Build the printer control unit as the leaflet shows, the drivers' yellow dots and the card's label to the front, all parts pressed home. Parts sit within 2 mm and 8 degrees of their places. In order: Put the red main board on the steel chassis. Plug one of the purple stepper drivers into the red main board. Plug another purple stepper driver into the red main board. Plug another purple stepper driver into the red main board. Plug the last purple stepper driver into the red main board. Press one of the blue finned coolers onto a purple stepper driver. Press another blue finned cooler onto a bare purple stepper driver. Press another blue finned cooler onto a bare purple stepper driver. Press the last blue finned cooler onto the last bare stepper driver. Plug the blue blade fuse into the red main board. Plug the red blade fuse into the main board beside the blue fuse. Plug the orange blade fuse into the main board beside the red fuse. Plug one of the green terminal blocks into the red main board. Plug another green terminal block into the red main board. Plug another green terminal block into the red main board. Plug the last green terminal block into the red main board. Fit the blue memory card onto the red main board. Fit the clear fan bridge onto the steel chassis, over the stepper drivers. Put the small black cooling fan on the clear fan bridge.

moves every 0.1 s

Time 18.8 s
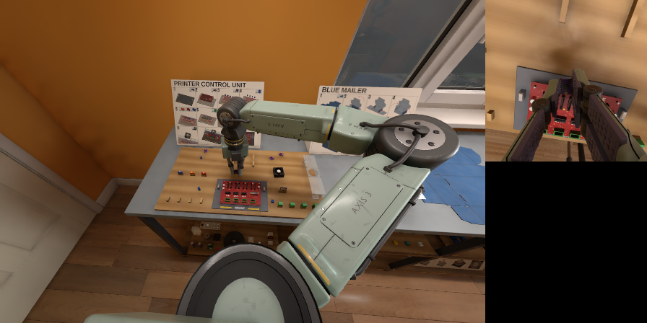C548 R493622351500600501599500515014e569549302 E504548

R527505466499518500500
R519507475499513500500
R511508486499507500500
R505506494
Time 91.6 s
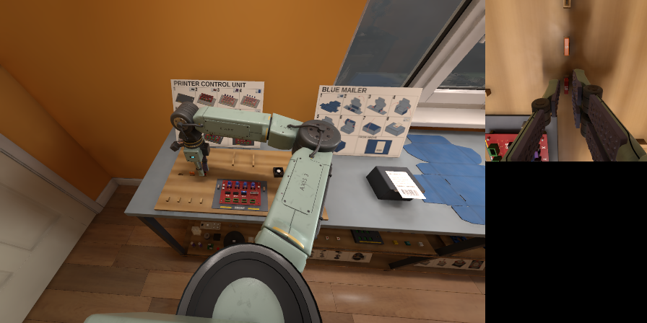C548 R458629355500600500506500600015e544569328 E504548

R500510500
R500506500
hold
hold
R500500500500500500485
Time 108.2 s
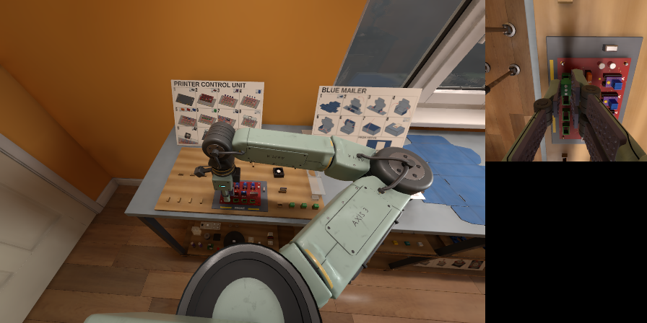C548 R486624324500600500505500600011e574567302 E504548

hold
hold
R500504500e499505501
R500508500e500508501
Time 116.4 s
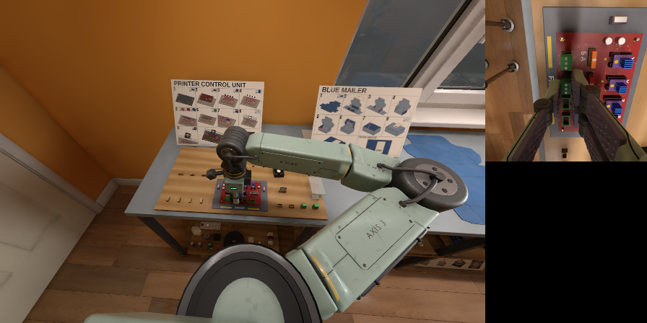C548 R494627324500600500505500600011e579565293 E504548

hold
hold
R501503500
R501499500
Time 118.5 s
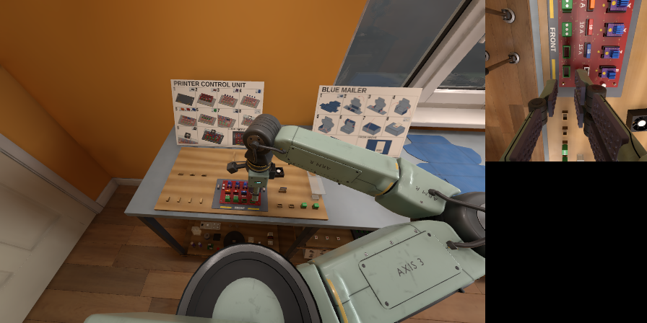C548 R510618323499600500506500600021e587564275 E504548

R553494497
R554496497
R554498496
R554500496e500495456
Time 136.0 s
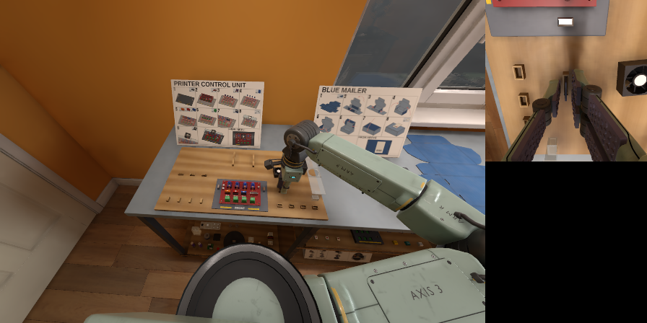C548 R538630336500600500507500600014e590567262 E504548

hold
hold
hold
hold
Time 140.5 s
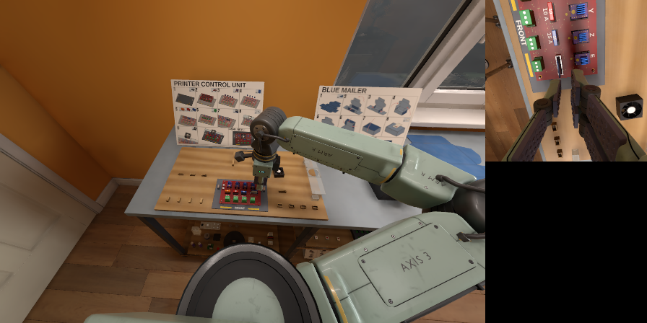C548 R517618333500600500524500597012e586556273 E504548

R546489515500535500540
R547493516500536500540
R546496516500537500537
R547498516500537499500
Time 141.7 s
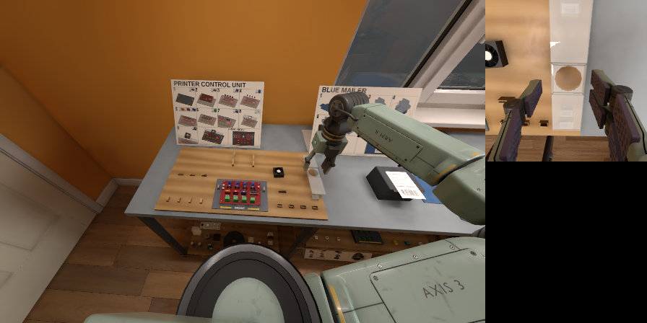C548 R568617350499600500600501494059e587552262 E504548

hold
hold
hold
R499506500500499500500
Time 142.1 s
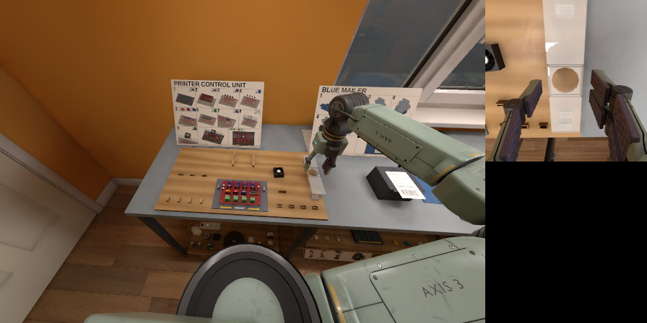C548 R569617350500600500600500492059e587552262 E504548

R498511501
R499513501500499500500
R500512500501499500460
R500507500500500500460
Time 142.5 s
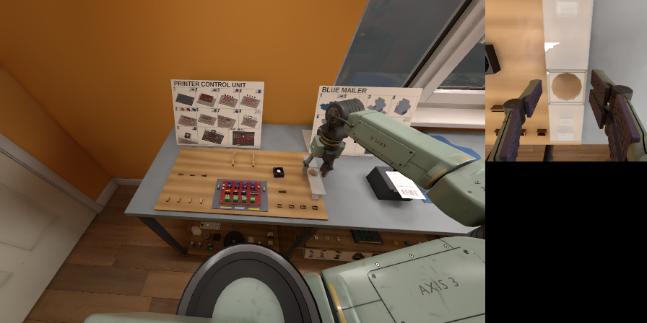C548 R568623350500600500600500494059e588554262 E504548

R500502500500500500460
R500500500500500500460
R500500500500500500460
R500500500500500500490
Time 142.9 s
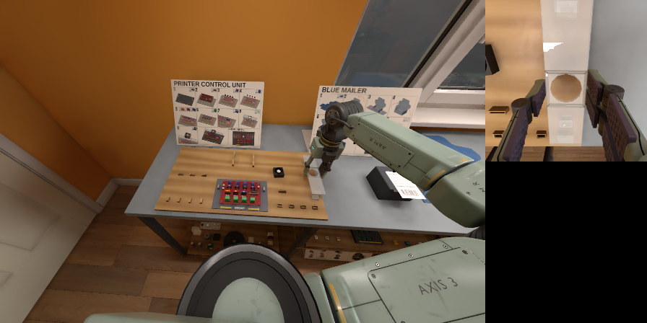C548 R568623350500600500600500494047e588554262 E504548

R499498500500500500490
R498491500500499500490
R495482499500497500500
R484475497500489500500
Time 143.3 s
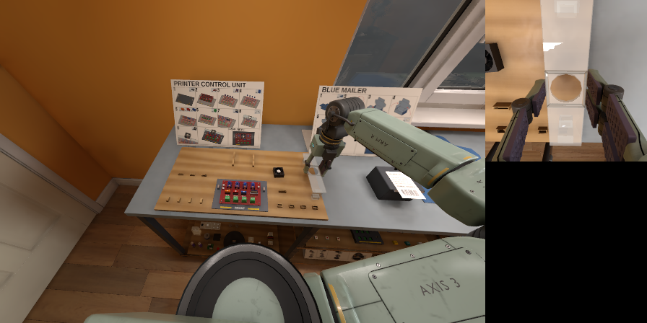C548 R567619350500600500600500496047e587552262 E504548

R470472495500481500500
R459475493500474500500
R454481492500470500500
R451487492499469500500
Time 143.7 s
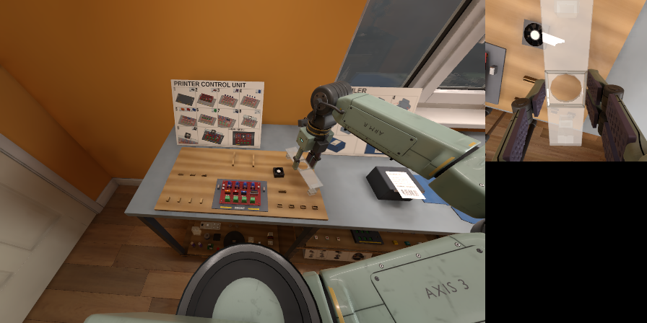C548 R551609347501600501595499533047e586548263 E504548

R452491492499469500500
R451494492500468501500
R449496491500468501500
R450499492499468501500
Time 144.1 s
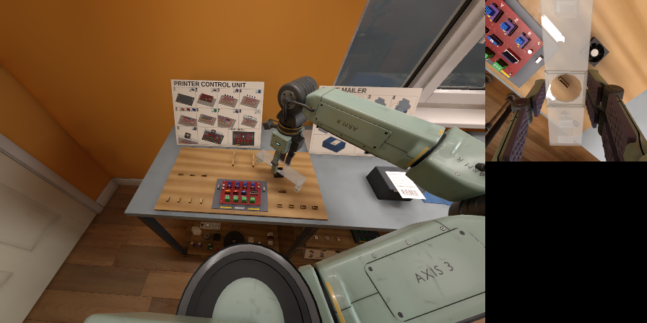C548 R532606344500600501572499569047e584547271 E504548

R451503492499468501500
R451507492500468501500
R452511492500469500500
R460516493500475500500
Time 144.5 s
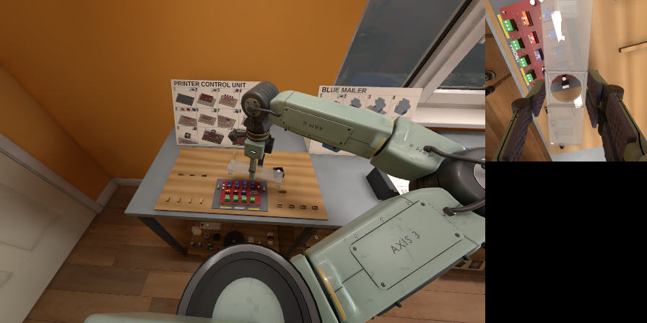C548 R507608340500600500526500597047e579550285 E504548

R468520495500480501500
R481519497500488501500
R492514499500495500500
R497508499
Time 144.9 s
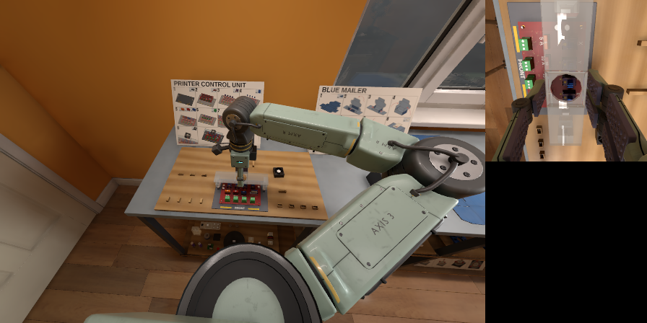C548 R498616338500600500505500600047e576553293 E504548

hold
hold
hold
R501501500500500501500
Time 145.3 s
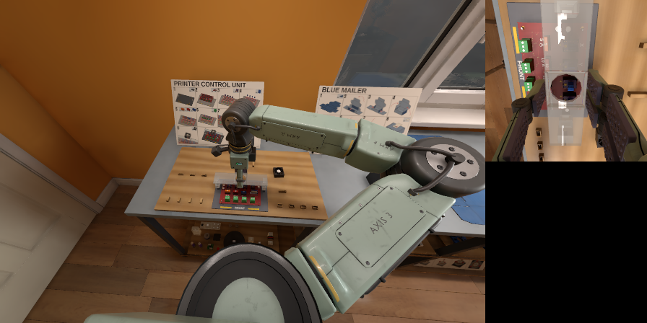C548 R498617338500600500505500600047e576554293 E504548

R501503500499500501500
R501506500
R500507501
R500507500
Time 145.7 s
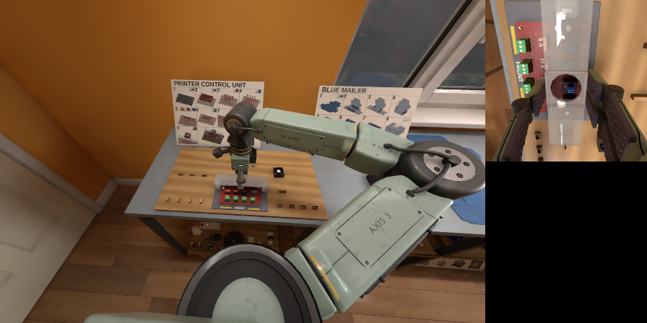C548 R498619338499600499505501600047e577555293 E504548

R500508500
R500509500
R500508500
R500509500
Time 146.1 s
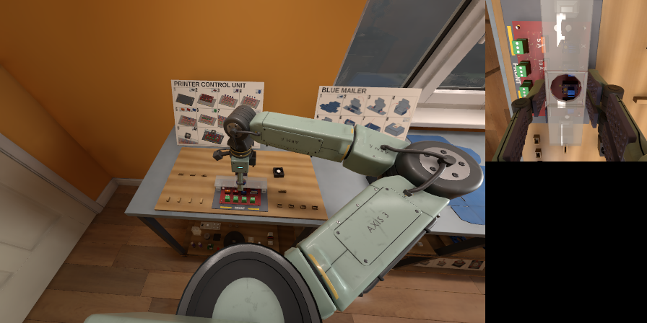C548 R498622338500600499505501600047e577556294 E504548

R500512500
R500512500
hold
hold
R500504500
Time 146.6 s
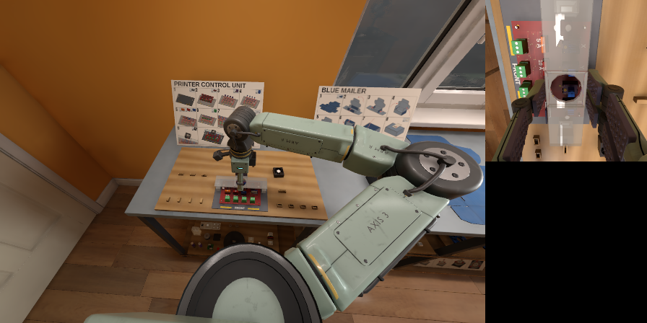C548 R498622338500600500505500600047e577557294 E504548

R501498500
R500497500
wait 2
R500498500
R500500500499500501510
R500500500499500501508
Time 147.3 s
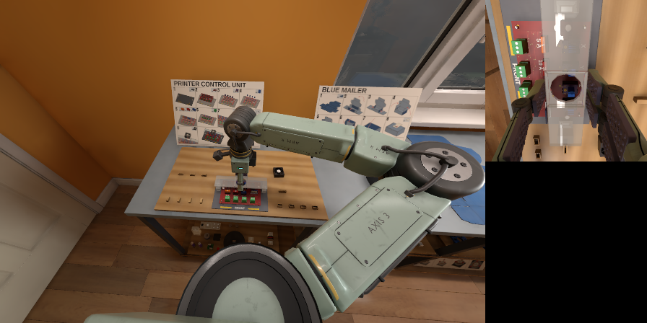C548 R498622338499600500505500600048e577556293 E504548

hold
R501500500500500500500
R501499500
R501491500
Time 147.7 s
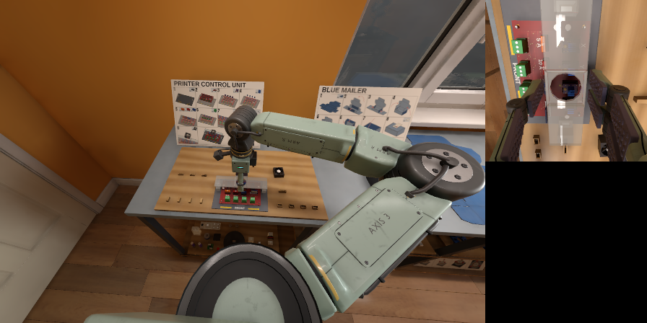C548 R498622338499600500505501600055e577556293 E504548

R504483502500500500496
R520482510500499500500
R537486519500497500500
R545494523500497500500
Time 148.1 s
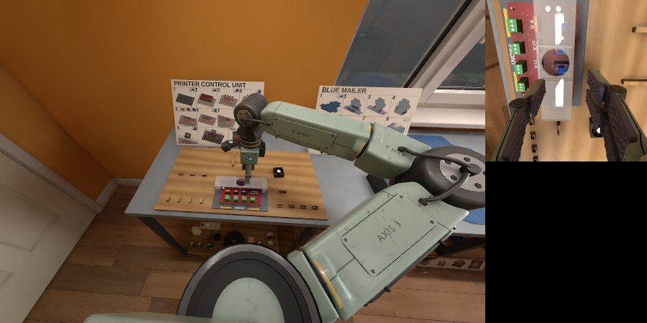C548 R507615342499600500503500600051e580555288 E504548

R547499524500497499500
R547505523500497499500
R545510523500497499500
R541518521
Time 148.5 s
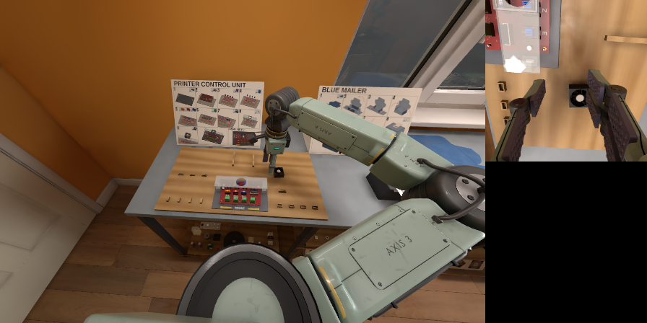C548 R525616352499600499499501600051e583559282 E504548

R535524517501498499500
R521523510
R508518505
R502510502
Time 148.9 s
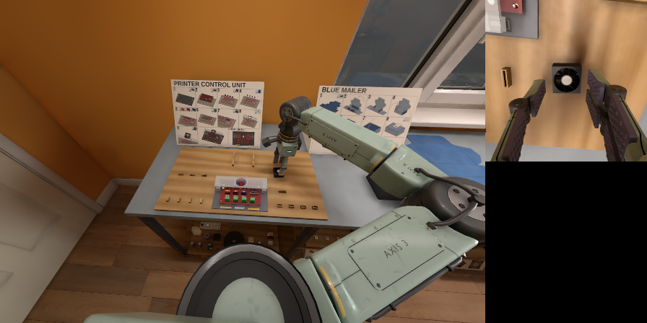C548 R537626358499600500497500600051e585565281 E504548

R500503500
hold
hold
R499506500
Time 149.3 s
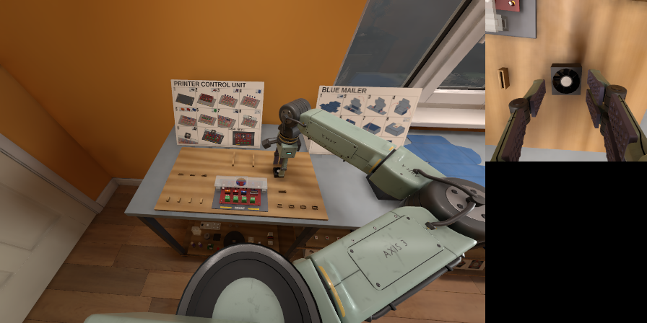C548 R538626358500600500497500600051e585565281 E504548

R498511500
R498513500e501511501
R500512500
R500507500
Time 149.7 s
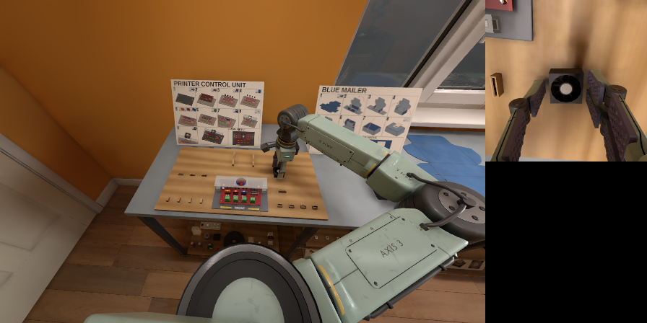C548 R537631358500600500497500600051e585568281 E504548

hold
hold
R500500500500499500460
R500500500500499500460
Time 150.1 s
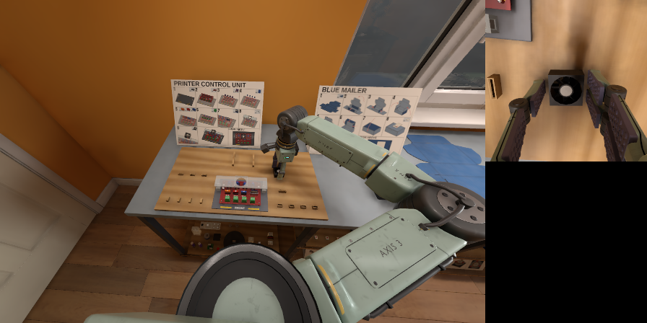C548 R537632358500600500497500600051e585569281 E504548

R500500500500500500460
R500500500500500500460
R500500500500500500460
hold
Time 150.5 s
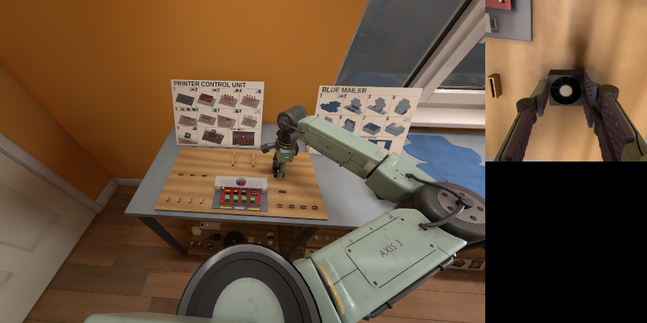C548 R537632358500600500496500600039e585569281 E504548

R500498500
R500490500
R497480498
R487469493500501500500
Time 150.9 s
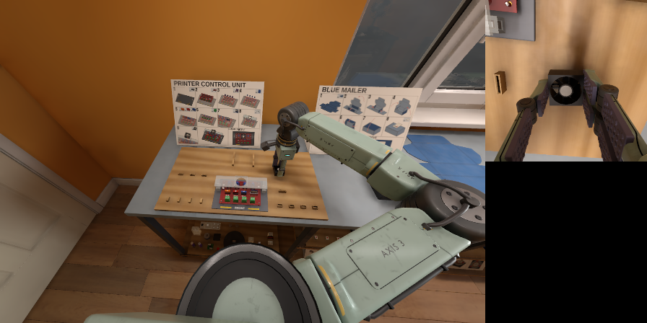C548 R536627358500600500496500600039e585566281 E504548

R475464488500502500500
R465469482500503500500
R458478479499503500500
R455486477499503500500
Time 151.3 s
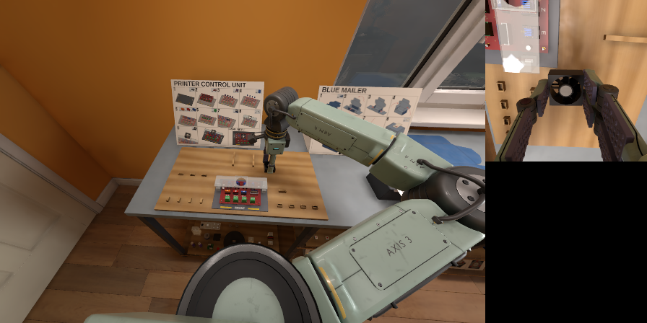C548 R522614350500600501500499600039e583558283 E504548

R453493476499503500500
R455499478500503501500
R459503480500503501500
R470507485
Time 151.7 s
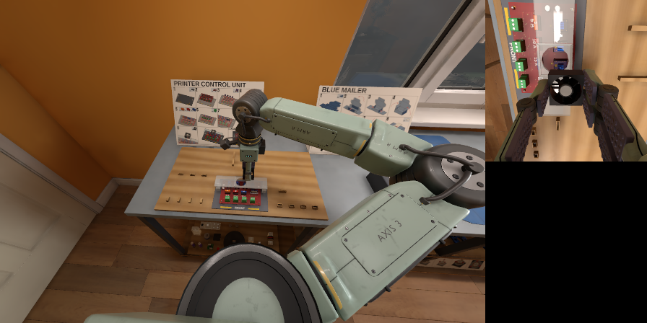C548 R505613341500600501504499600039e578553291 E504548

R483509492499501501500
R492506496
hold
hold
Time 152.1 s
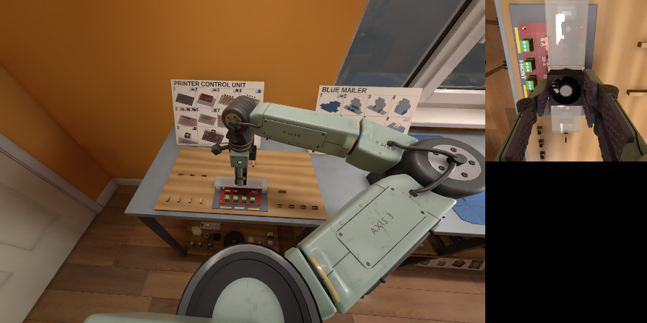C548 R498615338500600500506500600039e577554293 E504548

hold
R500501501
R500503501
R499504500
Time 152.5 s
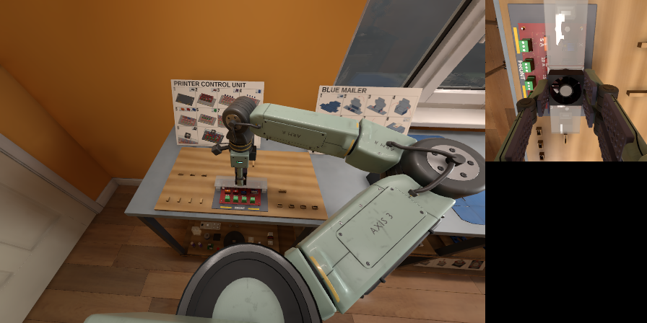C548 R498616338500600500506500600039e577554293 E504548

R499505500
R500505500
R500505500
R500505500
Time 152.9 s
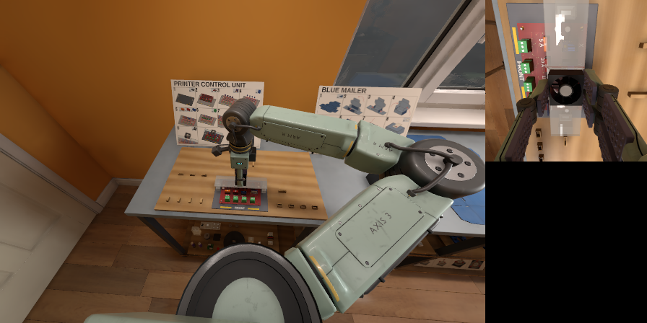C548 R498618338499600500505500600039e577555294 E504548

hold
hold
hold
R500501501500500500510
R500500501500500500508
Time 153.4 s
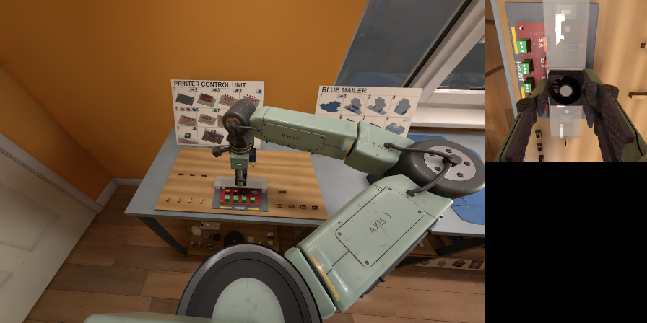C548 R498618338500600500506500600041e577555294 E504548

hold
R500500500
R500499500
R500492500
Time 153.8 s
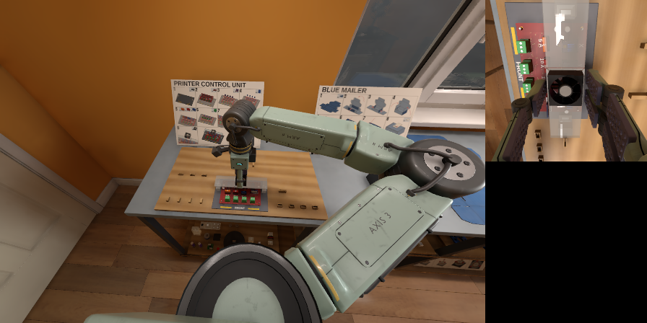C548 R498618338500600500506500600047e577555294 E504548

R500482500500500500533
R500471498
R500461497
R500456494
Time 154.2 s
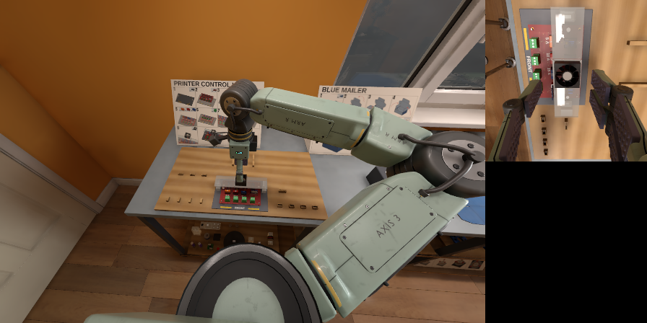C548 R498603337500600500505500600064e576549292 E504548

R499455489
R499459487
R499464487
R499475490
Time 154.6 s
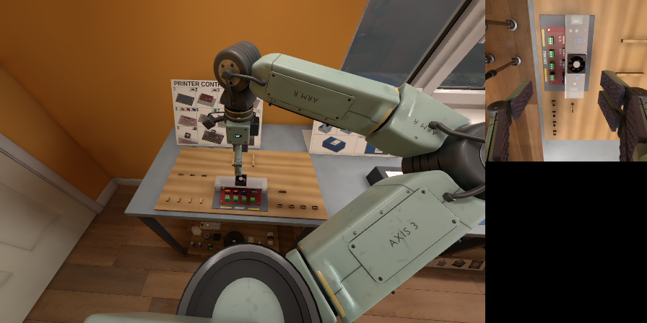C548 R497586332500600501505499600080e575542288 E504548

R500484494
R500492497
hold
hold
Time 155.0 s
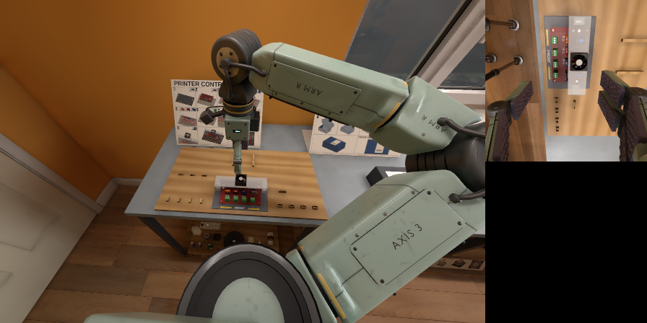C548 R497583331500600500506500600080e574540287 E504548

hold
hold
hold
hold
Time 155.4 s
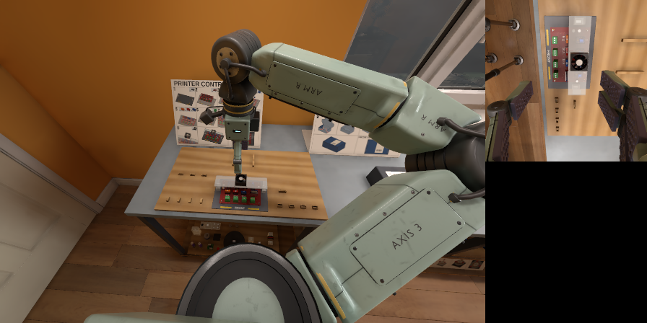C548 R497583331500600500506500600080e574540287 E504548

hold
hold
hold
hold
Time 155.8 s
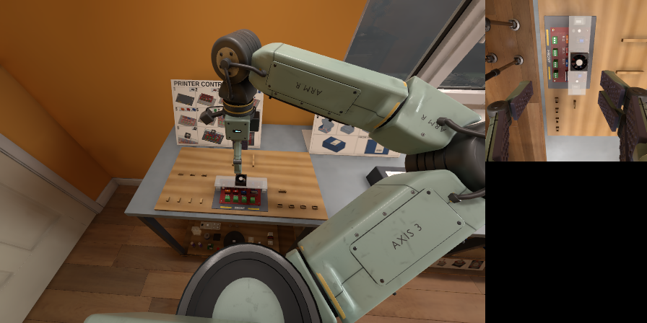C548 R497583331500600500506500600080e574540287 E504548

done
